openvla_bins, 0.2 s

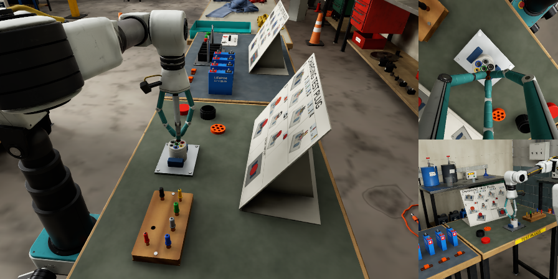R -90 -17 804, 0 81 59, -15 -58 80, 7, tips 0 -11 199, 9 5 199, -8 4 200. Base. Camera 545, 0 -81 -59

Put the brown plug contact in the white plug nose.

128 123 122 128 128 128 10 128 128 128 128 128 128 128 128 128 128 128 128
